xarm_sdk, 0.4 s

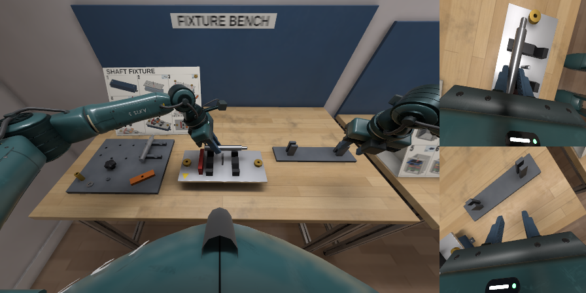R 431 -398 152, 37 -17 -91, -40 -92 1, 38. L 483 9 104, 0 -44 -90, -100 0 0, 19. Base. Head 0 46. Camera 110 0 491, 70 0 -72, 0 -100 0
right.set_servo_cartesian([431.4, -398.2, 152.3, 179.5, -24.2, -23.3])
right.set_gripper_position(296)
left.set_servo_cartesian([482.6, 8.8, 104.1, -180.0, -26.1, -89.9])
left.set_gripper_position(150)
base.move(0.0, 0.0, 0.0)
head.move(0.0, 45.7)

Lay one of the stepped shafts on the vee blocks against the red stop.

right.set_servo_cartesian([431.2, -398.1, 152.5, 179.5, -24.2, -23.3])
left.set_servo_cartesian([482.2, 8.0, 96.3, -179.8, -26.3, -90.1])
left.set_gripper_position(1)
head.move(0.1, 45.7)
